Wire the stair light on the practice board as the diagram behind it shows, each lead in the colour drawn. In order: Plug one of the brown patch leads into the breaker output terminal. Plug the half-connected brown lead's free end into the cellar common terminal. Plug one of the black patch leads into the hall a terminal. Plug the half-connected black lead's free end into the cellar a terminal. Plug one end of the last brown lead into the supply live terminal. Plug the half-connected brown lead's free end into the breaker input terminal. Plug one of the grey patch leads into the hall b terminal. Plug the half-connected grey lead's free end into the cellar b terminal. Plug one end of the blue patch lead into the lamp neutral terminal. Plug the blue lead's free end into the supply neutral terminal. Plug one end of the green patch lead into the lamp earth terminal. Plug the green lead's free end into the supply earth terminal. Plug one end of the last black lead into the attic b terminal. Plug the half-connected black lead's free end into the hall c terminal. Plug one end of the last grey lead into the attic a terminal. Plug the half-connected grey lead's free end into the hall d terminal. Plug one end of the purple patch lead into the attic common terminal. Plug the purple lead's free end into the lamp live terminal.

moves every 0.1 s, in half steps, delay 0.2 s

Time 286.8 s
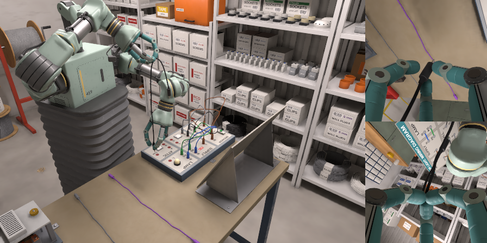C530 R477576483576564494502507600000t500491634i507504634m494504634e401566431 L471663478470590468561544566019t500517646i516491647m485491647e494633563

Lt500495500i499500500m501500500
Lt500497498i495503497m505503497
Lt500490494i485509490m515508491
Lt500484489i476514483m523514483
Lt500482489i475514482m525514482
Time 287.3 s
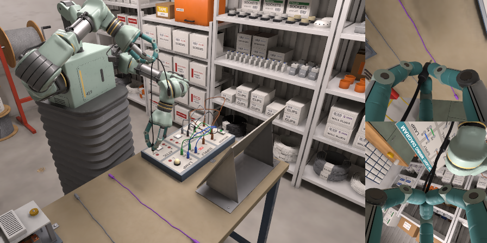C530 R477577483576564494502507600000t500491634i507504634m494504634e401566431 L471663477470590468561544566011t500511647i512493647m488493647e494633562

Lm524513483
hold
Li476513483m524512483
hold
R498498504 L498498506
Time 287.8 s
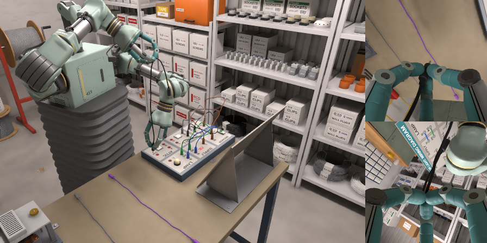C530 R477576483576564494502507600000t500491634i507504634m494504634e401566431 L471663477470590468561544566007t500510645i511494646m489495646e494633562

R496508506500496500500 L499498520500498500500
R496518510500492502500 L502498540502494500500
R497530526500486506500 L506496572504490498500e515516557
R498536546500484506500 L507496600506486498500
R499542560500482508500 L508496620506482498500
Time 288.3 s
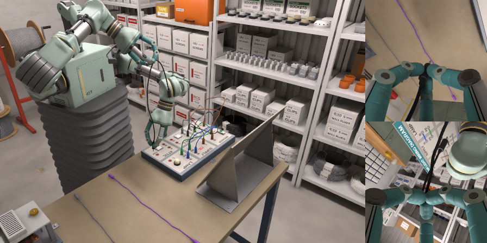C530 R476579484576565496499506600000t500491634i507504634m494504634e401567430 L471663481471590468560543567007t500510645i511494646m489494646e495634565

R499546564500480508500 L510498628506482498500
R499548560502480508500 L510498630508482498500
R497552554502478508500 L508498630508482498500
R494558548502478510500 L508504624508482498500i475512483m525511483
R494568542502476510500 L506514618508482498500
